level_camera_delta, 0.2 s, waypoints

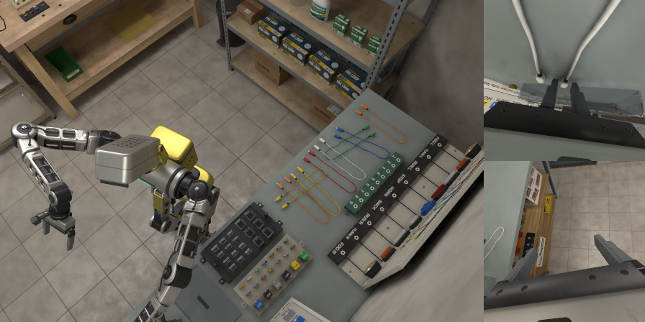R -760 1359 361, -31 79 -53, -86 0 51, 110. L -322 1599 69, 66 72 22, -31 0 95, 25. Base. Camera 2469, -4 89 44, 100 5 0

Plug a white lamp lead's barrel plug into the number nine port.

L500499500500500500475 B500500500
